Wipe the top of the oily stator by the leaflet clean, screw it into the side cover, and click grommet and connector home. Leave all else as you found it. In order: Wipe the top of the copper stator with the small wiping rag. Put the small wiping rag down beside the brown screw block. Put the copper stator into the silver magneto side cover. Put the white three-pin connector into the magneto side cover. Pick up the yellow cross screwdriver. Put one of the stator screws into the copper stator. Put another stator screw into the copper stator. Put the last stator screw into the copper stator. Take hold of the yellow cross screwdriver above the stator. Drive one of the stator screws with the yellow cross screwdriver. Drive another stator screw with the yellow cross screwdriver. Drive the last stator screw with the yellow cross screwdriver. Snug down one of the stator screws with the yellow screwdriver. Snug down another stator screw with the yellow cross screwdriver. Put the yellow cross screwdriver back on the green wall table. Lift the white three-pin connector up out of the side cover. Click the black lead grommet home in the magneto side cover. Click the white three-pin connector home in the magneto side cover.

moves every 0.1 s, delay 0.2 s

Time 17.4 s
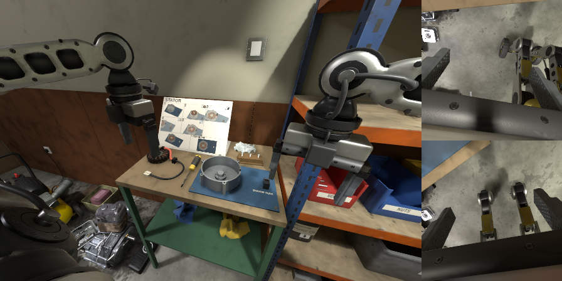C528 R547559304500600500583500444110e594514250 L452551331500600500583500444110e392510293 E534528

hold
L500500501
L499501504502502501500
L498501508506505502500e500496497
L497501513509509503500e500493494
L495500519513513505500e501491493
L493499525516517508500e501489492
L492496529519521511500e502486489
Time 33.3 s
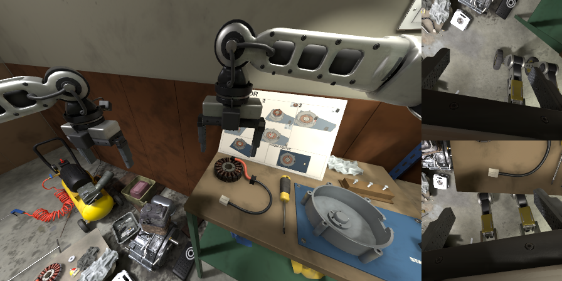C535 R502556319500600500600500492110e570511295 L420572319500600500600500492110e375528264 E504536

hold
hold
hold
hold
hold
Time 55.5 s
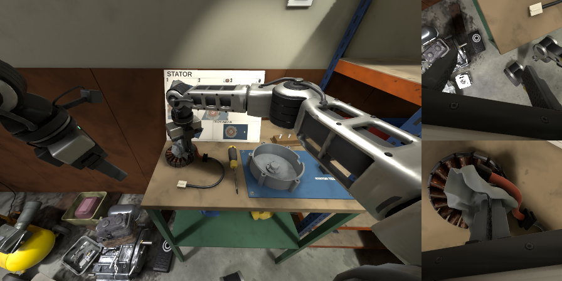C540 R476597347499600500584500554003e542534319 L439568305517596522578500438090e376523246 E486540

R477503483
R473503491
R471503499
R473503509
R477503518
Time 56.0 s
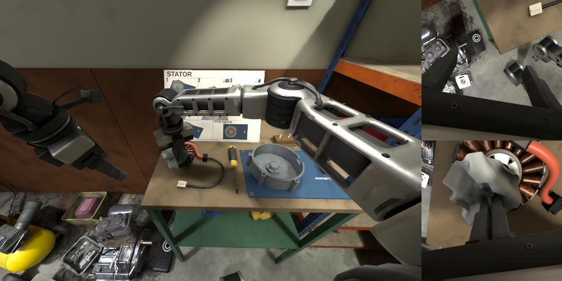C540 R468597338500600500584500554003e537534318 L439568305517596522578500438090e375523246 E486540

R485503524
R493503527
R504503528
R510503523
R508503505
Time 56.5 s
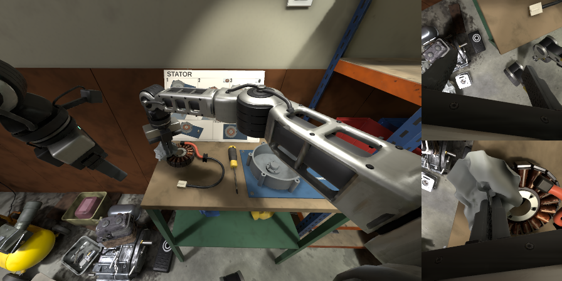C540 R458597347500600500584500554003e521535313 L439568306517596522578500438090e376523246 E486540

R503503485
R501503476
R503503477
R508502480
R511502481
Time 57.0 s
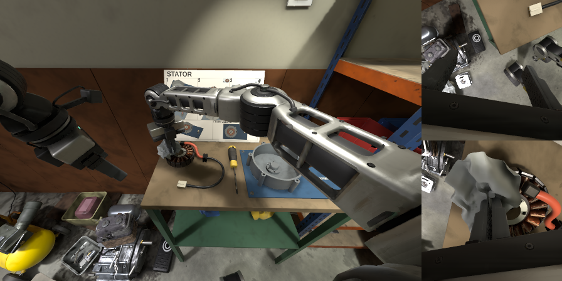C540 R461597347500600500584500554004e525535315 L439568305517596522578500438090e376523246 E486540

R515502485
R519503493
R520503502
R519503508
R516503513
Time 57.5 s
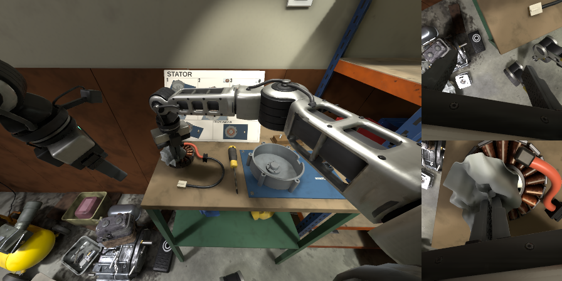C540 R468597340499600500584500554003e536534318 L439568306517596522578500438090e376523246 E486540

R512503518
R506503521
R502503521
R500503514
hold
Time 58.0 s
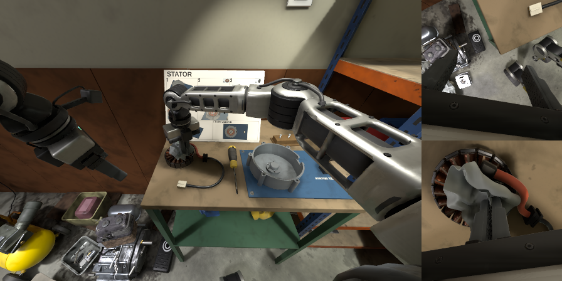C540 R474597348499600500584501554003e540534319 L439568305517596522578500438090e375523246 E486540

hold
hold
R508503490
R514503478
R507503471e517494503
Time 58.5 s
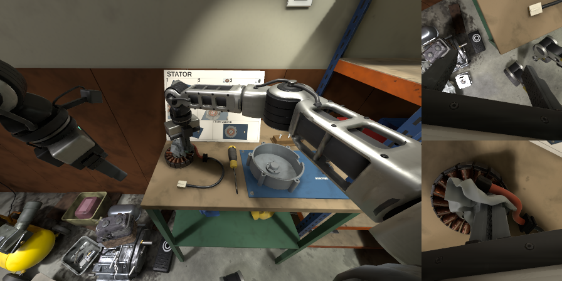C540 R474597351500600500584501554003e538535318 L439568305517596522578500438090e376523246 E486540

R493503470e502496500
R481503474
R474503480
R470503490
R468503499
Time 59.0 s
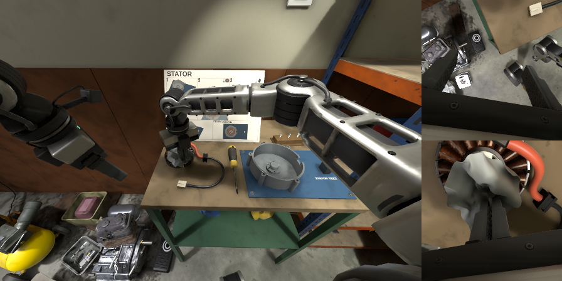C540 R472597338500600500584500554003e543533319 L439568305517596522578500438090e376523246 E486540

R470503510
R475503519
R483503527
R492503531
R503503531
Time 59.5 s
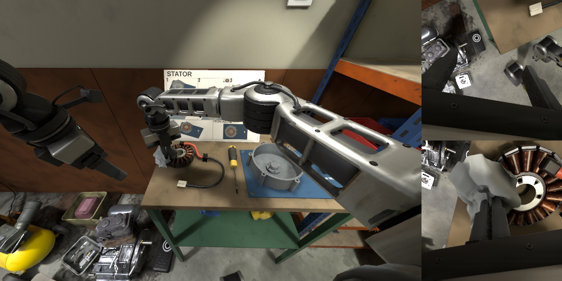C540 R458597342500600500584500554003e526534315 L439568306517596522578500438090e376523246 E486540

R511503526
R512503505
R509503483
R506503475
R505503477
